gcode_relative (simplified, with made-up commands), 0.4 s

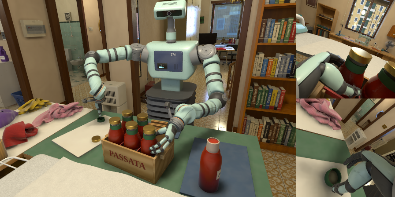R 403 -340 63, -1 2 -100, -79 -61 -1, 55, tips 12 6 105, 18 73 105, 3 73 105. L 685 113 134, 47 -78 -42, -86 -52 0, 60, tips 13 -1 105, 18 -73 105, 3 -75 105. Base. Camera 1214 334 534, -86 -37 -36, -38 92 -3

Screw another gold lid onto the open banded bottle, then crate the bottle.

T1 G91 G1 X-0.1 Y-0.3 Z-0.1 A0.0 B0.0 C0.0 S55.0
T2 G91 G1 X0.0 Y0.3 Z2.0 A0.0 B0.0 C0.0 S42.9
T2 M100 (thumb) 2.5 -19.9 -8.3
T2 M100 (index) -0.1 14.3 -4.7
T2 M100 (middle) -0.4 7.3 -1.9
